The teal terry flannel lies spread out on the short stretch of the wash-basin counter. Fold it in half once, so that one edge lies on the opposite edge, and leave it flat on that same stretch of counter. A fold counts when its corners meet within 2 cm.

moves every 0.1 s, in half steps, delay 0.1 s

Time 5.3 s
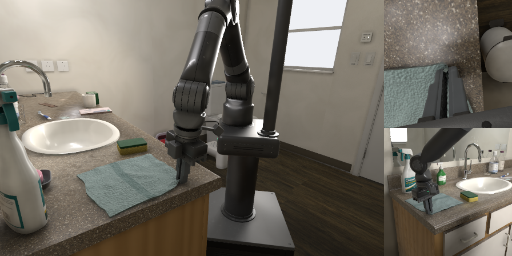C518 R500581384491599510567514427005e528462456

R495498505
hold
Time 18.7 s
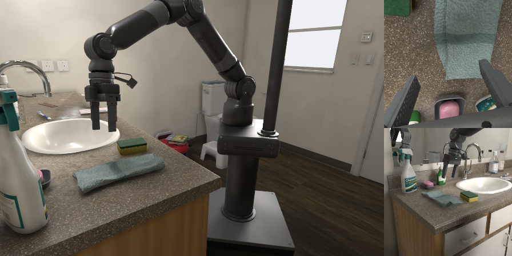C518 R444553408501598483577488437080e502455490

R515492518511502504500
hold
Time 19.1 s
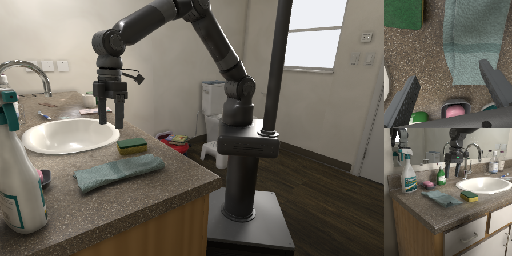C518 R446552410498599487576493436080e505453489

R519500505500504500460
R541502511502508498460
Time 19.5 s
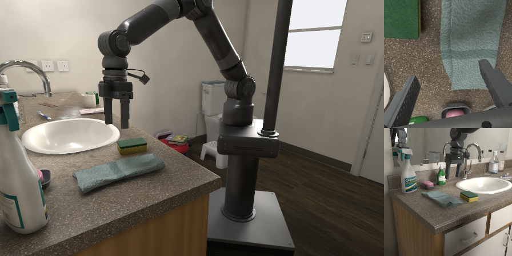C518 R453552412499599489573493432080e509450490

R579526525505518495500
R573538522505518495460
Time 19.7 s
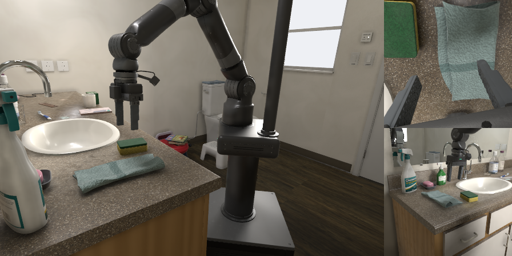C518 R461555415500600490568493427067e513447491

R562554520505518495465
R551564515505518495500
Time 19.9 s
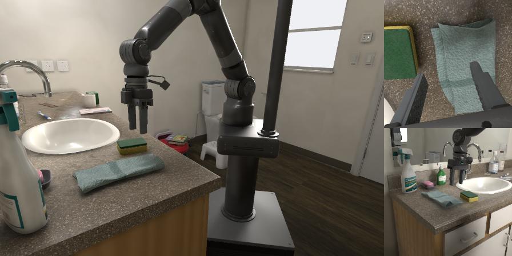C518 R467560417501600492564493423049e516446491

R534568510505516495500
R519562507504514497500
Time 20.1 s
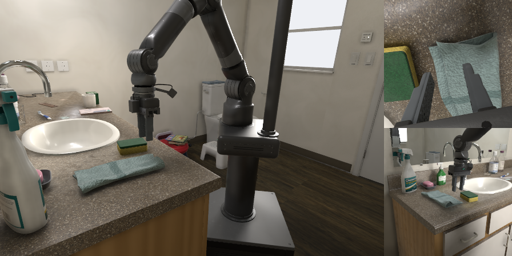C518 R472567418502600494559494419032e515448488

R507550503504510497500
R504532501502506498500
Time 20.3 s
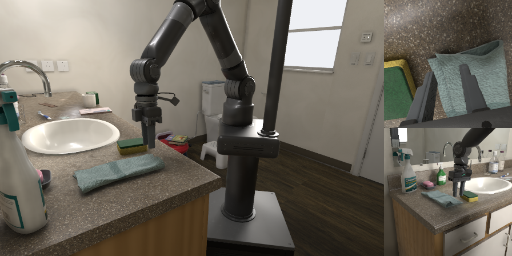C518 R473573419503600495555494417032e514449486

R500516500502504500500
hold
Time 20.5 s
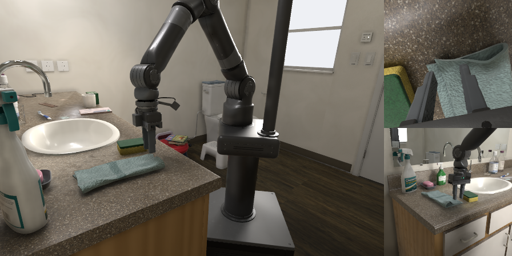C518 R473575419503600495554495416032e513450485

R500498500500500500500
hold
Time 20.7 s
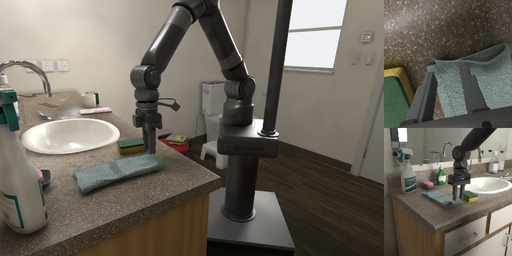C518 R473575419503600496554495416032e513450485

hold
R498476500500500502508
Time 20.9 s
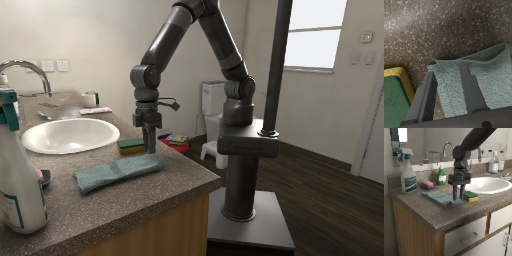C518 R473575419503600496554495416032e513450485

R498450502502500502540
R499428504502500502540
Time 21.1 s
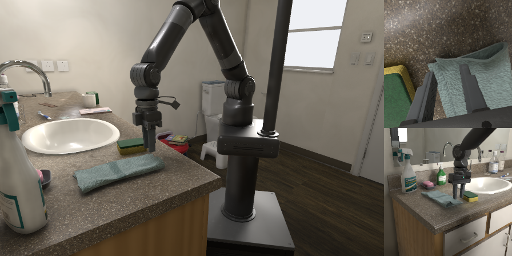C518 R472570419502600496554495416032e515448487

R497422505504500501540
R497416505505500503540
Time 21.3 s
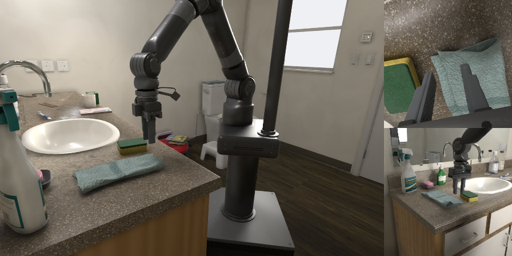C518 R472562419502600497554497416044e518446489

R497416505505500503536
R499430504
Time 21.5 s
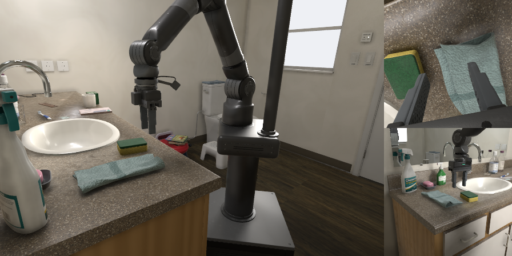C518 R472553420500600499554499416062e522443491

R498450502
R498474502502500500500
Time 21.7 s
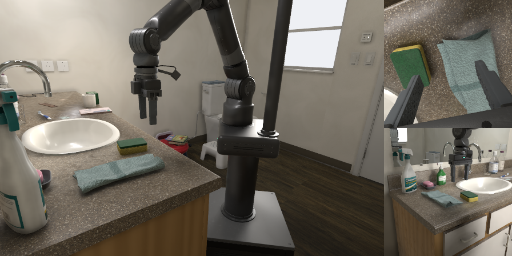C518 R472548420500600499554499416079e524442493

hold
R500500500
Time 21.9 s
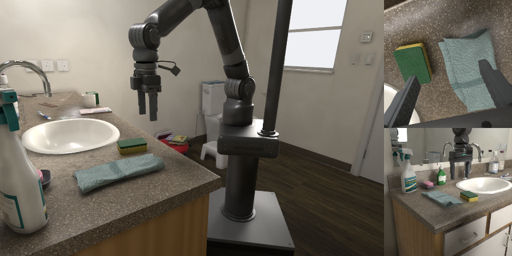C518 R471547420500600500554500416080e524442493

hold
hold
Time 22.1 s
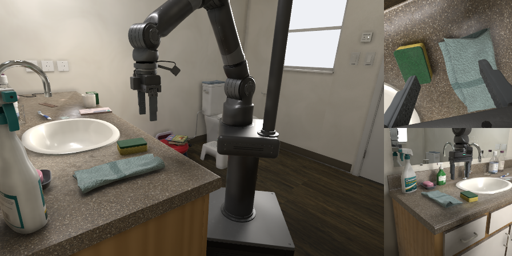C518 R471547420500600500554500416080e524442493

hold
hold
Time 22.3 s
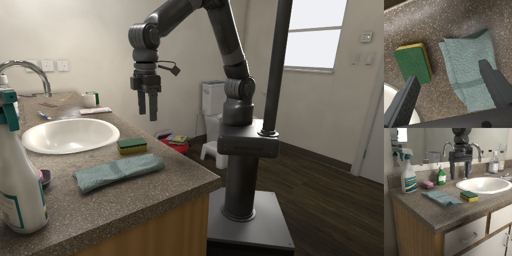C518 R472547420500600500554500416080e524442493

hold
hold
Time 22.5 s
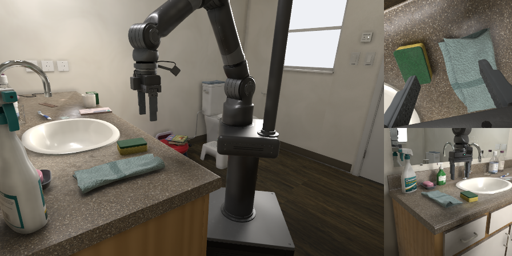C518 R472547420500600500554500416080e524442493

hold
hold
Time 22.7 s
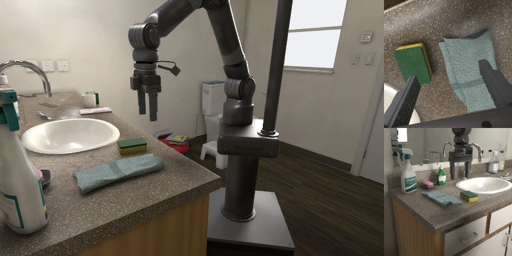C518 R472547420500600500554500416080e524442493

done
